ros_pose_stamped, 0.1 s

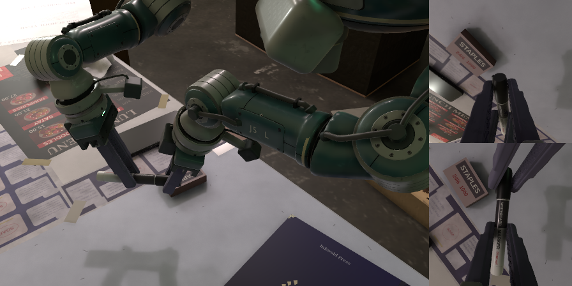R 323 -179 78, -22 24 -95, 71 70 1, 16. L 277 -130 73, 7 -42 -90, 69 67 -26, 19. Camera 550 306 594, -49 -58 -66, -76 65 -1
right_pose: {position: {x: 0.3231, y: -0.1785, z: 0.0781}, orientation: {x: -0.382, y: -0.910, z: -0.067, w: 0.151}}
right_gripper: {position: 0.0156}
left_pose: {position: {x: 0.2769, y: -0.1298, z: 0.0730}, orientation: {x: 0.359, y: 0.907, z: -0.189, w: 0.112}}
left_gripper: {position: 0.0193}

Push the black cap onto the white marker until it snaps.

right_pose: {position: {x: 0.3200, y: -0.1744, z: 0.0782}, orientation: {x: -0.380, y: -0.908, z: -0.070, w: 0.161}}
right_gripper: {position: 0.0001}
left_pose: {position: {x: 0.2730, y: -0.1253, z: 0.0741}, orientation: {x: 0.359, y: 0.909, z: -0.184, w: 0.109}}
left_gripper: {position: 0.0000}
